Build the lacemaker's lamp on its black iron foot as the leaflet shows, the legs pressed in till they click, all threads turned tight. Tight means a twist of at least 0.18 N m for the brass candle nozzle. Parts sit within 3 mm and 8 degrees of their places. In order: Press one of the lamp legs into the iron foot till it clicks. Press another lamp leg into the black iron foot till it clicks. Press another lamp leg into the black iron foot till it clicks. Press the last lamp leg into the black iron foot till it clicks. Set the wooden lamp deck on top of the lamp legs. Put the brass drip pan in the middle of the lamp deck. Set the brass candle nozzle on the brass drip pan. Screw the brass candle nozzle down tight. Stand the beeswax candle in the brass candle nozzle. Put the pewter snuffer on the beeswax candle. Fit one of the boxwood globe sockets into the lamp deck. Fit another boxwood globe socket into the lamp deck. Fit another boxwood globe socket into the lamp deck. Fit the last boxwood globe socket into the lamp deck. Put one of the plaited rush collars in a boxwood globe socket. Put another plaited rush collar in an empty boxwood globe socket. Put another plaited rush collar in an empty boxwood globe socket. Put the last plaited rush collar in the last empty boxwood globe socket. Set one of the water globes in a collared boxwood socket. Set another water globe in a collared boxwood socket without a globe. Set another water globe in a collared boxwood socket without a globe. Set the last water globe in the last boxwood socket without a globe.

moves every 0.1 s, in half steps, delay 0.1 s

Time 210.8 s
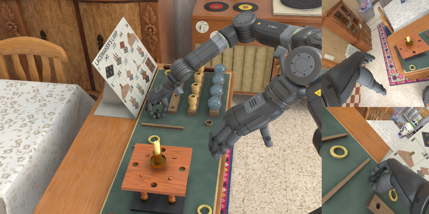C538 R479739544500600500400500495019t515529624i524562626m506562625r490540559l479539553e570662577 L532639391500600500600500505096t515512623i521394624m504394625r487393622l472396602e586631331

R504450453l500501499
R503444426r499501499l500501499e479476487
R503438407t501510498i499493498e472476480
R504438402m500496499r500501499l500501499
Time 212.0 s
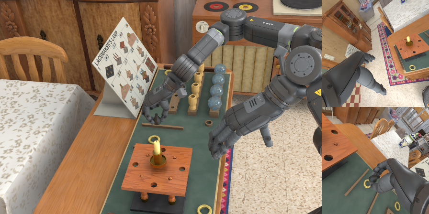C538 R481706495499600500400499495018t515529624i524562625m506562625r490543556l478542551e552650559 L532639391500600500600500505096t515512623i521394624m504394625r487393622l472396602e586631331

R504434402
R504436402e463468429
R504438402e466464424
R506438401e469464418
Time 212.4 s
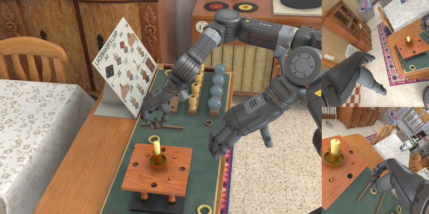C538 R481695476500600501400500495018t515529624i524562625m506562625r490543556l478542551e544644545 L532639390500600500600500505096t515512623i521394624m504394625r487393622l472396602e586631331

R506438404e475466418
R506436404e479466414
R506440407e483468412
R506452415e489472418
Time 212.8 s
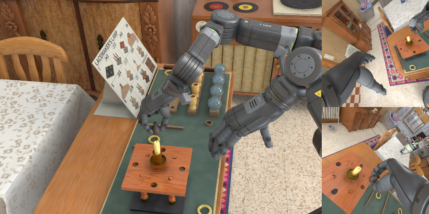C538 R482683457500600501400500495018t515529624i524562625m506562625r490543556l478542551e540638528 L532639390500600500600500505096t515512623i521394624m504394625r487393622l472396602e586631331

R504478439e493488442
R503502469499500501500
R501510493
R501504501
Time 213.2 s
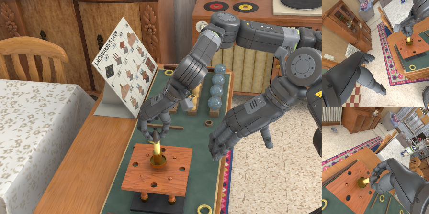C538 R483680446500600501400500495018t515529624i524562625m506562625r490543556l478542551e539637521 L532639390500600500600500505096t515512623i521394624m504394625r487393622l472396602e586631331

hold
hold
R503498500
hold
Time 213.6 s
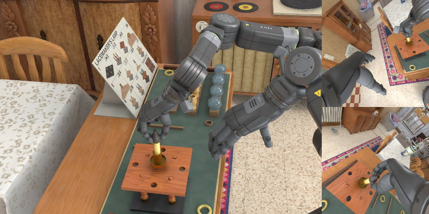C538 R483680446500600501400500495018t515529624i524562625m506562625r490543556l478542551e539637521 L532639390500600500600500505096t515512623i521394624m504394625r487393622l472396602e586631331

hold
R503498506
hold
hold
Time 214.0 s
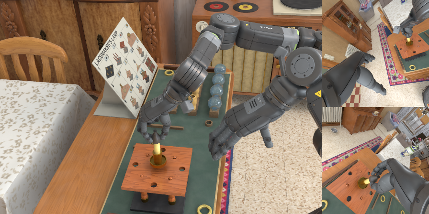C538 R483680446500600501400500495018t515529624i524562625m506562625r490543556l478542551e539637521 L532639390500600500600500505096t515512623i521394624m504394625r487393622l472396602e586631331

hold
hold
R503502503500500503500
R503504503
R503504503500500503500
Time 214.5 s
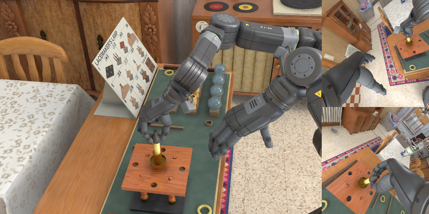C538 R483681446499600501400499495018t515529624i524562625m506562625r490543556l478542551e539637521 L532639390500600500600500505096t515512623i521394624m504394625r487393622l472396602e586631331

R503500503500500503500
hold
hold
R503502503
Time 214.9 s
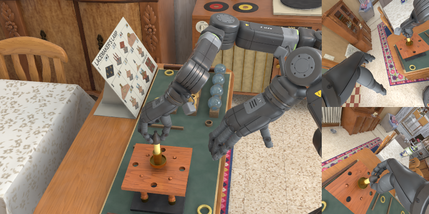C538 R483681446498600501400498495018t515529624i524562625m506562625r490543556l478542551e539637521 L532639390500600500600500505096t515512623i521394624m504394625r487393622l472396602e586631331

R503508503
R503514503
R503516503
R503520503
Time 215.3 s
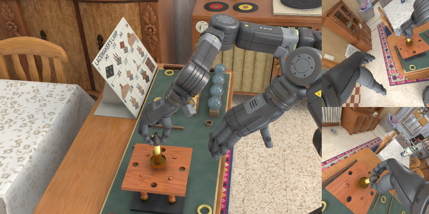C538 R483684446498600501400498495018t515529624i524562625m506562625r490543556l478542551e538639522 L532639390500600500600500505096t515512623i521394624m504394625r487393622l472396602e586631331

R501518501
R501512501
hold
R503500503
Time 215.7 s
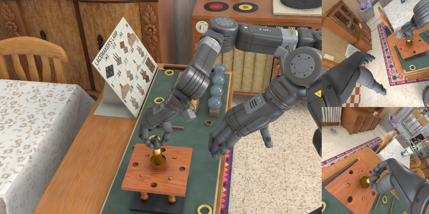C538 R483687446498600501400498495018t515529624i524562625m506562625r490543556l478542551e538640522 L532639390500600500600500505096t515512623i521394624m504394625r487393622l472396602e586631331

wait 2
Rt500505499i499496499m500498499
Rt500499500i500499500m500499500
Ri500501500m500501500
Rt500499500i500502500m500502500
Rt500498500i500503500m500503500
Rt500497500i500503500m500503500
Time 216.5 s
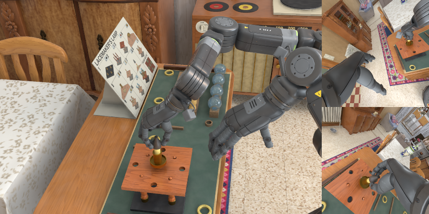C538 R483687446498600501400498495022t514527624i524564626m506564625r490543556l478542551e538640522 L532639390500600500600500505096t515512623i521394624m504394625r487393622l472396602e586631331

Rt500492500i500510500m500509500r500500503l500499503
Rt501491500i500511500m500511500r500499504
Rr500498507l501498506
hold
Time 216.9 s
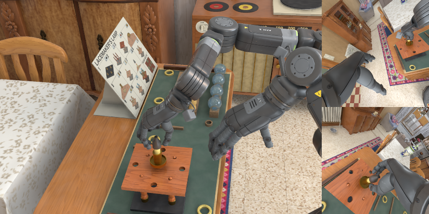C538 R483687446498600501400498495040t515519624i524574626m506574625r490542559l478541554e538640522 L532639390500600500600500505096t515512623i521394624m504394625r487393622l472396602e586631331

Rr500500503l500500503
Rr500500502l500500502
Rr500500502l500500502
hold
R503488503r500500502
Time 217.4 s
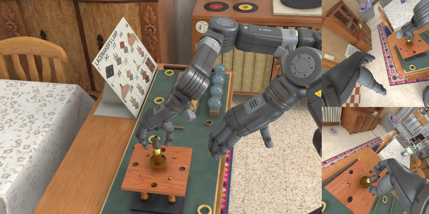C538 R483687446498600501400498495045t515517624i524577626m506576625r490541565l478539559e538640522 L532639390500600500600500505096t515512623i521394624m504394625r487393622l472396602e586631331

R503470503r500499501
R504450507
R506436514
R513452538e511472534
